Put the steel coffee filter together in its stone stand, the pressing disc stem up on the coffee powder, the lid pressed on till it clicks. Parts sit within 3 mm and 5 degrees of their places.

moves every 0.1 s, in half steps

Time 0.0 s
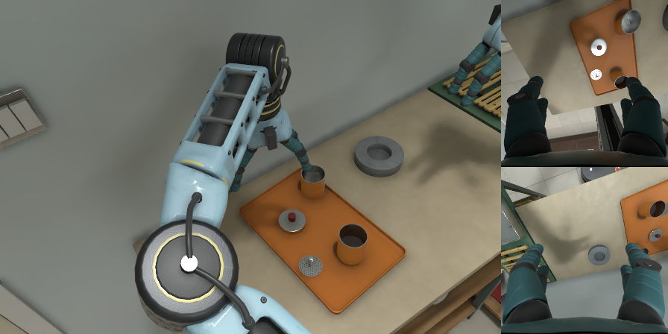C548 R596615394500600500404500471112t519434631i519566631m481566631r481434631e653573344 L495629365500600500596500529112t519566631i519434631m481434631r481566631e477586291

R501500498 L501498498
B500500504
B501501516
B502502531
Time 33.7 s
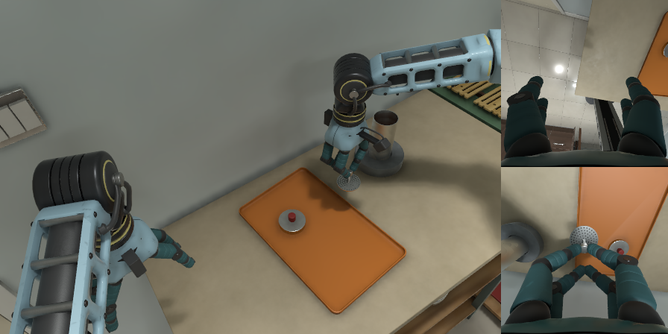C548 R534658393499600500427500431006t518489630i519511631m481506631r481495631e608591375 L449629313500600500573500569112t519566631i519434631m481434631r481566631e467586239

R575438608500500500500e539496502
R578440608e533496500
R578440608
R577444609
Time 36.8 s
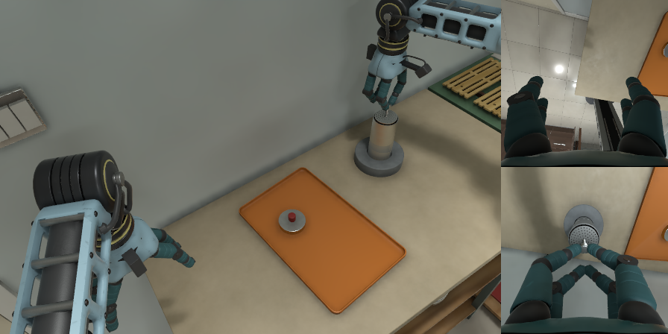C548 R561650432500600500427500431006t518489630i519511631m481506631r481495631e614595376 L449629313500600500573500569112t519566631i519434631m481434631r481566631e467586239

R502522497501500498500i497483492
R501528498i497483492
R501534498t501509496i497483492
R499534497i497483492
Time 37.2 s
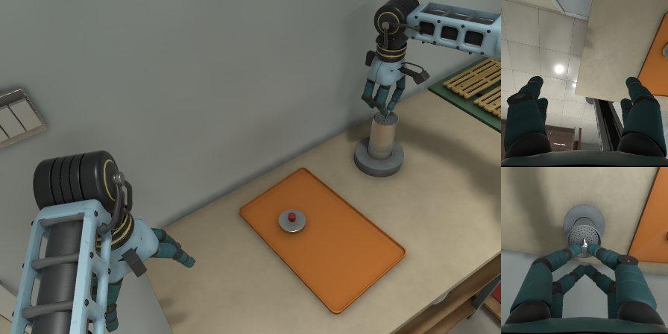C548 R561654432500600500427500431006t519489630i519511631m481506631r481495631e614597377 L449629313500600500573500569112t519566631i519434631m481434631r481566631e467586239

R500532496i497483492
R502526497i497483492
R502522497i497483492
R502516497i497483492
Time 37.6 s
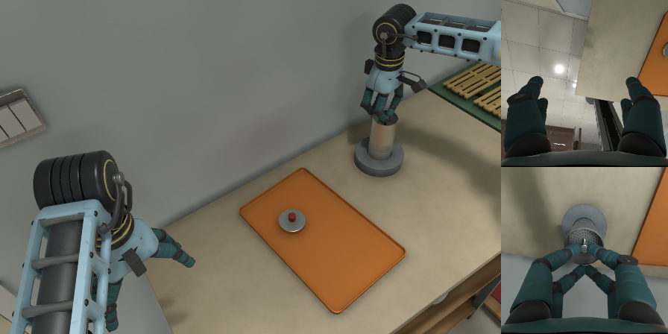C548 R561659432500600500427500431006t519489630i519511631m481506631r481495631e614598377 L449629313500600500573500569112t519566631i519434631m481434631r481566631e467586239

R501510498i497483492
R501506498i497483492
Ri497483492
Ri497483492
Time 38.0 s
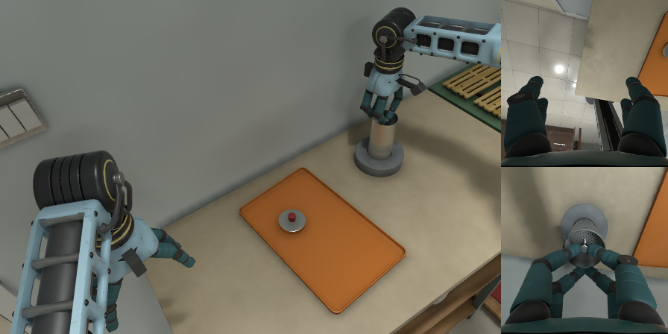C548 R561661432500600500427500431006t519488630i519511631m481506631r481495631e614599377 L449629313500600500573500569112t519566631i519434631m481434631r481566631e467586239

Ri497484492
Ri497484492
Ri497484492
Rt500507498i498488495m500489495r500511495
Rt500502499i499496498m500496498r500504498
R502498497t500499500i500501500m500501500r500499500
Rt500497500i500503500m500503500r500497500
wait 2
Rt500501500
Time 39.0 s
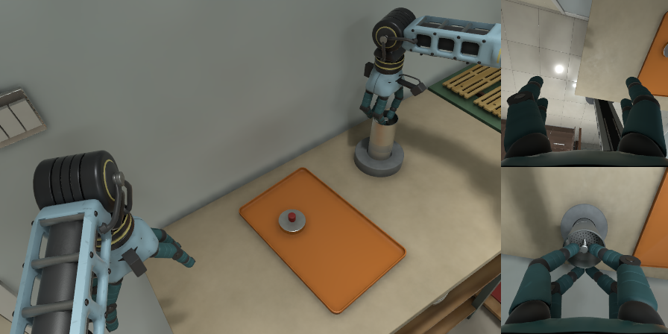C548 R561661432500600500427500431013t519485631i519514631m481509631r481492631e614599377 L449629313500600500573500569112t519566631i519434631m481434631r481566631e467586239

Rt500502500m500504500r500494500
R499498497t499501500r500494500
R499490497t499491500i500509500m500513500r500486500
R499474497r500488500
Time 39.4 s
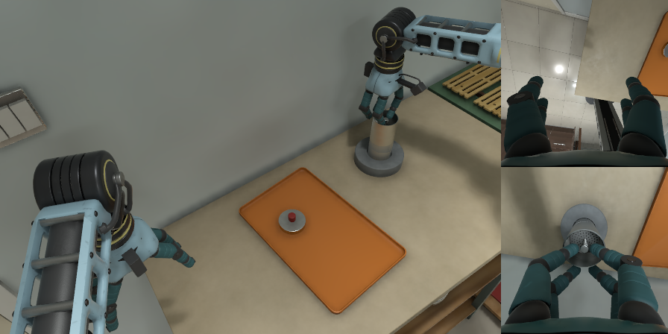C548 R561660432500600500427500431018t519483631i519516631m481516631r481484631e614599377 L449629313500600500573500569112t519566631i519434631m481434631r481566631e467586239

R494456491
R481440481t500495501i500507501
R460444462499500502500t500499500i500503500
R433464442i500501500e468476494
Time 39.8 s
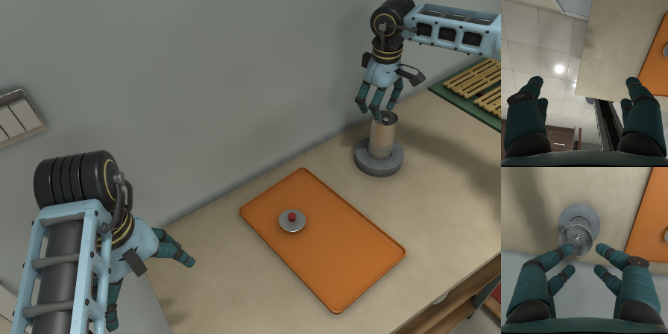C548 R557652429500600500427500431031t519477631i519524631m481523631r481477631e614596377 L449629313500600500573500569112t519566631i519434631m481434631r481566631e467586239

R412492426
R402516420
R399530416
R399538416
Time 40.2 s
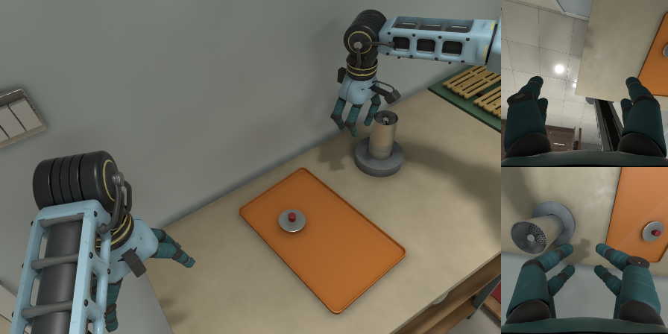C548 R541654417500600500427500431030t519477631i519523631m481523631r481477631e607594376 L449629313500600500573500569112t519566631i519434631m481434631r481566631e467586239

R401542414
R401544414
R399544416
R399544416
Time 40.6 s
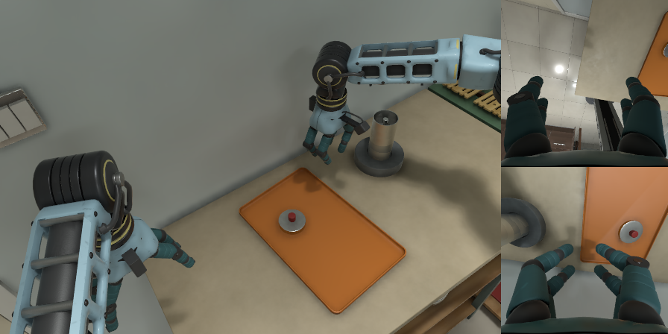C548 R525662403500600500427500431030t519477631i519523631m481523631r481477631e597596374 L449629313500600500573500569112t519566631i519434631m481434631r481566631e467586239

R399544416
R399546416
R408550421
R419554431
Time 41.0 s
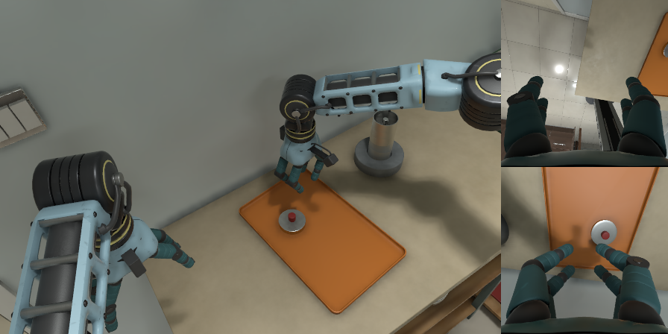C548 R509669390500600500427500431030t519477631i519523631m481523631r481477631e583600369 L449629313500600500573500569112t519566631i519434631m481434631r481566631e467586239

R435556446
R456556462
R476550478
R490540489
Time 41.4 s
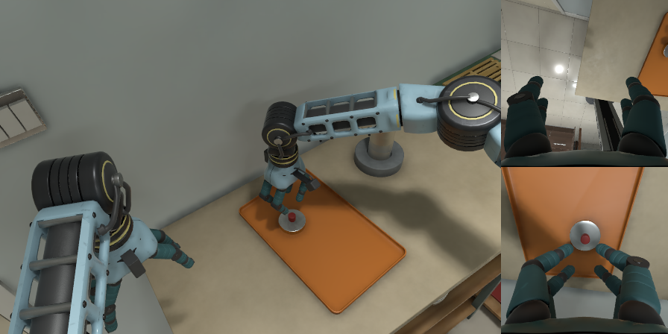C548 R501678384500600500427500431030t519477631i519523631m481523631r481477631e574605365 L449629312500600500573500569112t519566631i519434631m481434631r481566631e467586239

R498526496
hold
hold
hold
hold
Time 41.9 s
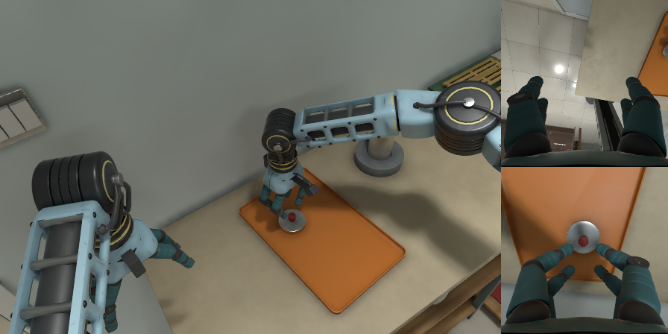C548 R501681384500600500427500431030t519477631i519523631m481523631r481477631e573607364 L449629312500600500573500569112t519566631i519434631m481434631r481566631e467586239

hold
hold
R504498500
hold
hold
R506498499
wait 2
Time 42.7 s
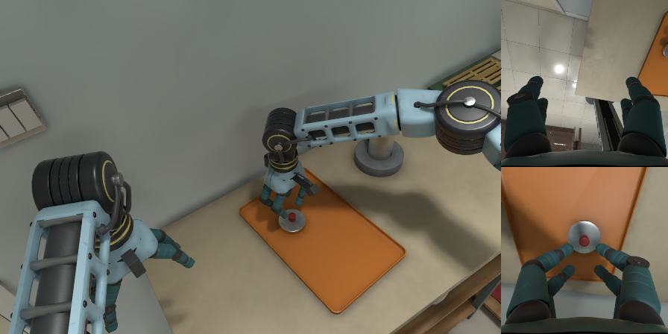C548 R501681384500600500427500431030t519477631i519523631m481523631r481477631e574607365 L449629312500600500573500569112t519566631i519434631m481434631r481566631e467586239

hold
R503510499
R503522499t500503500i500495499m500495499r500506499
R504534500t500502500i500497500m500498500r500502500
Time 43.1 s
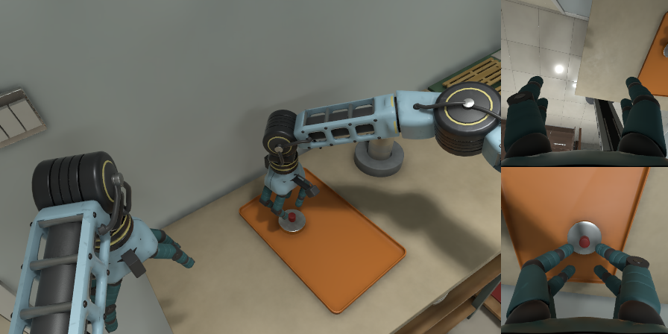C548 R501683384500600500427500431027t519478631i519522631m481521630r481479631e574608364 L449629312500600500573500569112t519566631i519434631m481434631r481566631e467586239

R504538500t500503500i500494499m500495499r500506499
R504532500501500498500t500499500i500501500m500501500r500499500
R503524499t500503499i500495499m500495499r500506499
Rt500500501i500501501m500501501r500498501
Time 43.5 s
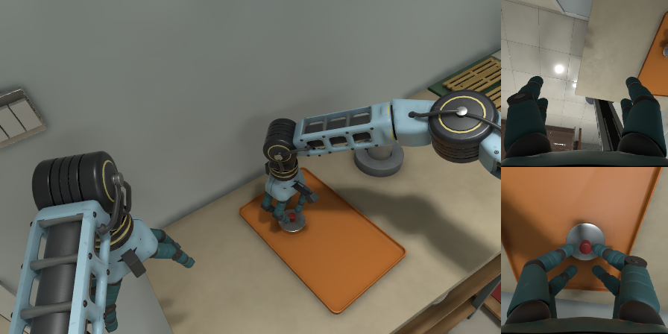C548 R502688385501600500427500431022t519480630i519519630m481519630r481482630e573611364 L449629313500600500573500569112t519566631i519434631m481434631r481566631e467586239

Ri500501501
Rt500499501
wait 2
Rt500506500i500495500m500495500r500505500
hold
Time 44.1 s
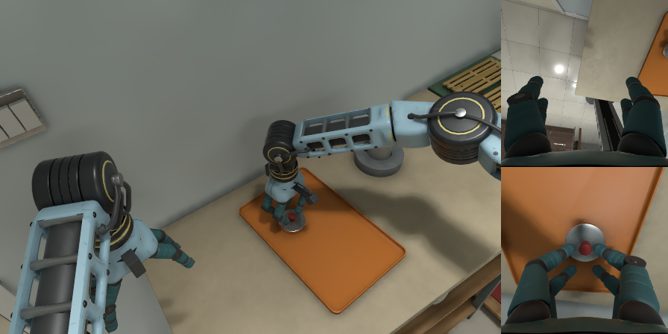C548 R501688385501600500427500431023t519481631i519520631m481519631r481480631e572612363 L449629312500600500573500569112t519566631i519434631m481434631r481566631e467586239

Rt500506500i500495500m500495500r500506500
Rt500506500i500495500m500495500r500506500
Rt500501500i500499500m500495500r500506500
Rm500495500r500506500
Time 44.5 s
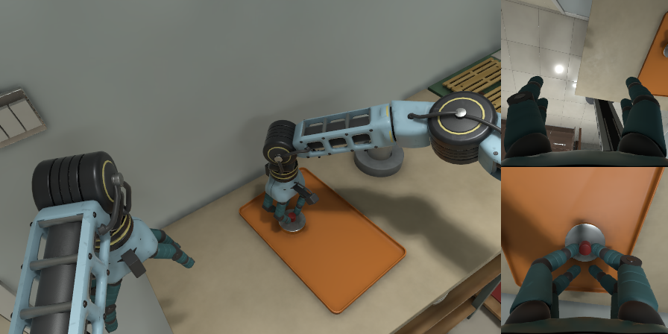C548 R502688385501600500427500431015t519486632i519516632m481513631r481487631e572612364 L449629312500600500573500569112t519566631i519434631m481434631r481566631e467586239

Ri500500499m500495500r500506500
Rm500495500r500506500
Rm500495500r500506500
Rm500495500
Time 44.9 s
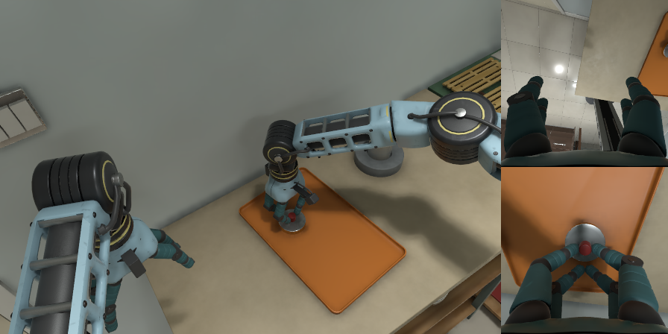C548 R501688385501600500427500431016t519485632i519517631m481508631r481493632e572612363 L449629312500600500573500569112t519566631i519434631m481434631r481566631e467586239

Rt500509497i500488496m500490495r500511495
Rt500517493i500476490m500479488r500521487
Rt500522489i500468483m500471480r500529479
hold
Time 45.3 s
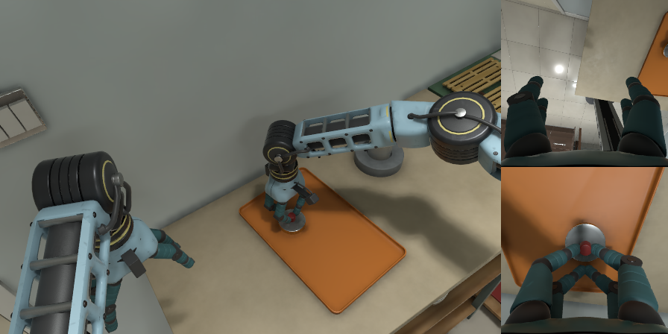C548 R501688385501600500427500431011t519488631i519515631m481506631r481496631e572612364 L449629312500600500573500569112t519566631i519434631m481434631r481566631e467586239

Rt500521489i500468482r500528480
hold
hold
R504482498
R506464502
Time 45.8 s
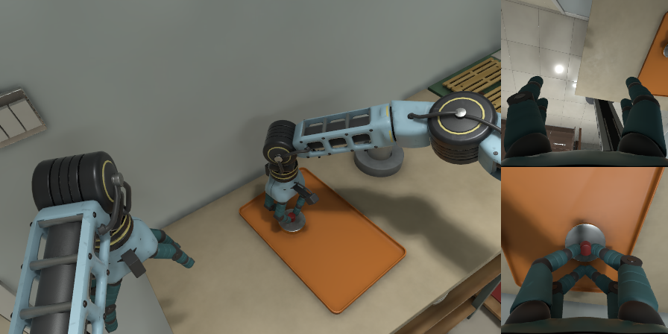C548 R502688385501600500427500431011t519488631i519515631m481506630r481496631e572611364 L449629313500600500573500569112t519566631i519434631m481434631r481566631e467586239

R516440508e518462509
R532426521e530452517
R553416539501500503500
R574416555
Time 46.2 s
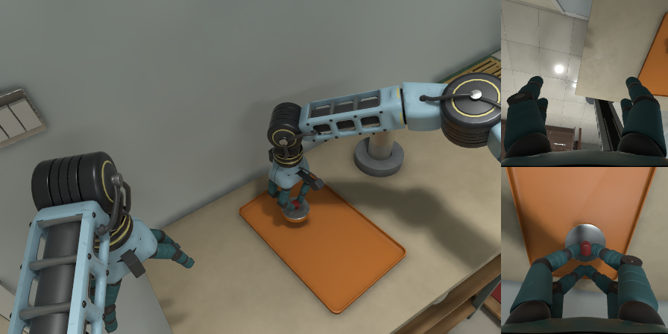C548 R504679387500600501427500431011t519488631i519515631m481506630r481496631e577604367 L449629312500600500573500569112t519566631i519434631m481434631r481566631e467586238

R591422566
R598428573
R601432575
R603434576
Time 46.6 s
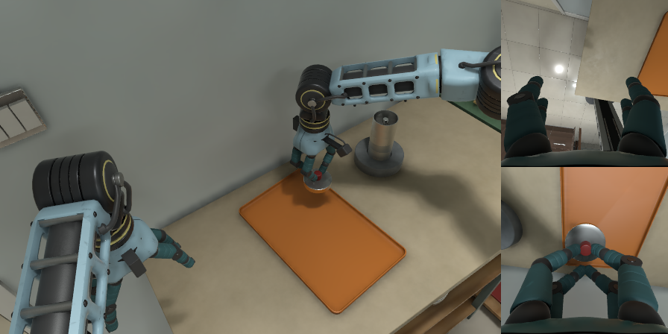C548 R519666399499600501427499431011t519488631i519515631m481506630r481496631e591597373 L449629313500600500573500569112t519566631i519434631m481434631r481566631e467586239

R603434576
R604434579
R604436579
R604436579
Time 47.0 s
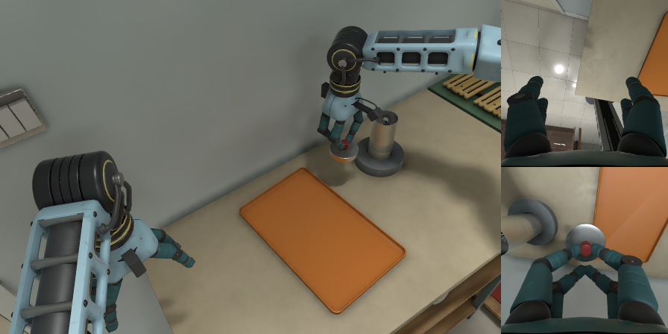C548 R535655412499600500427499431011t519488631i519515631m481506630r481496631e604594375 L449629313500600500573500569112t519566631i519434631m481434631r481566631e467586239

R604440579
R605446577
R600460574
R592478567
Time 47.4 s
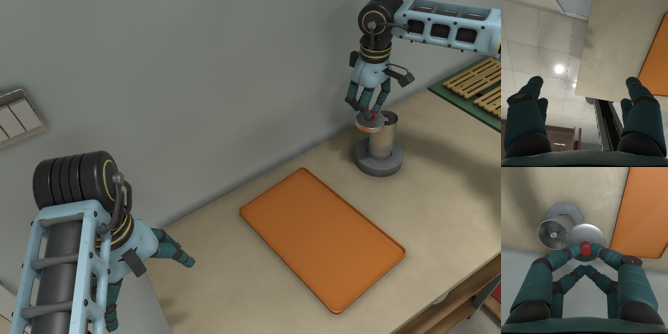C548 R551647425498600500427499431011t519488631i519515631m481506630r481496631e612593376 L449629313500600500573500569112t519566631i519434631m481434631r481566631e467586239

R572504554
R550524537
R530532520
R516528508
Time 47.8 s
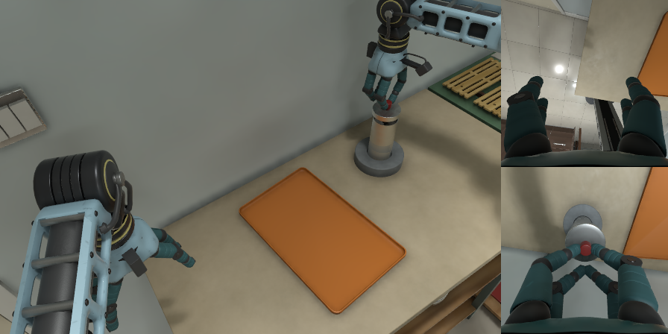C548 R560648432499600500427499431011t519488631i519515631m481506630r481496631e614595376 L449629313500600500573500569112t519566631i519434631m481434631r481566631e467586239

R506516502
hold
hold
hold
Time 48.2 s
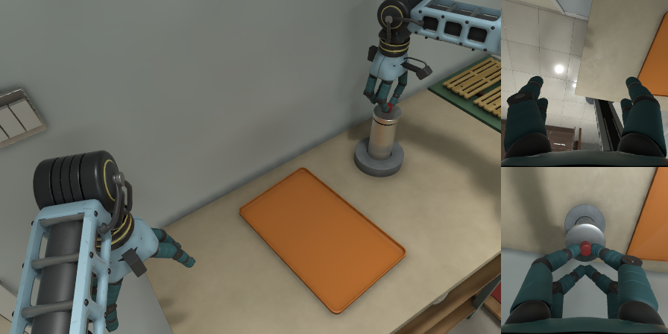C548 R561651433499600500427500431011t519488631i519515631m481506630r481496631e615596377 L449629313500600500573500569112t519566631i519434631m481434631r481566631e467586239

hold
Rt500520490
hold
R499498494
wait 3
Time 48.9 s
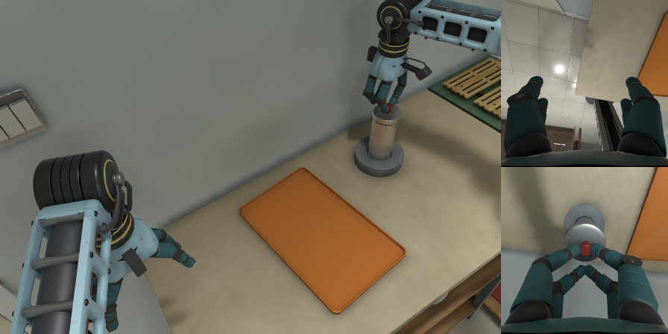C548 R561651432499600500427500431011t518488631i519515631m481506630r481496631e615596377 L449629313500600500573500569112t519566631i519434631m481434631r481566631e467586239

hold
R502502497
R502506497
R501510498498500499500
R499512497
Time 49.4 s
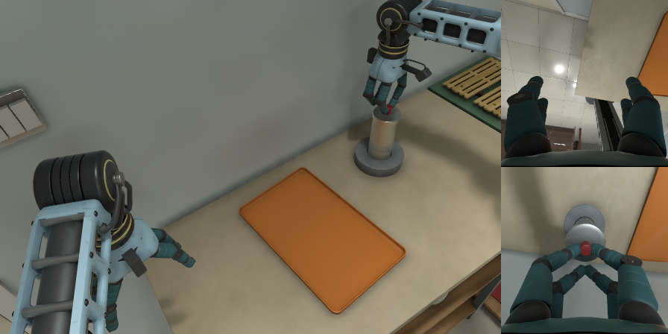C548 R561652433500600500427500431011t518488631i519515631m481506630r481496631e615596377 L449629313500600500573500569112t519566631i519434631m481434631r481566631e467586239

R499512497
R499512497
R502512497
R502512497
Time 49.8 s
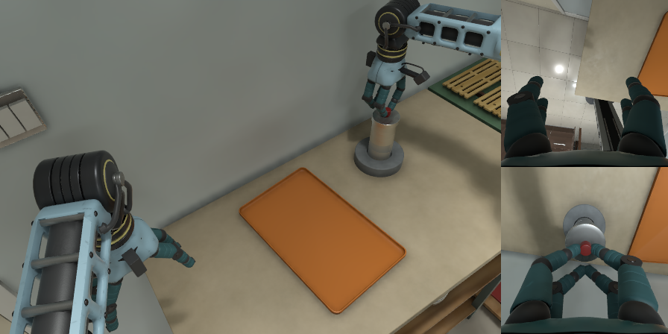C548 R561655433500600499427499431011t518488631i519515631m481506630r481496631e614597377 L449629313500600500573500569112t519566631i519434631m481434631r481566631e467586239

R502514497
R500514496
R501516498
R501516498
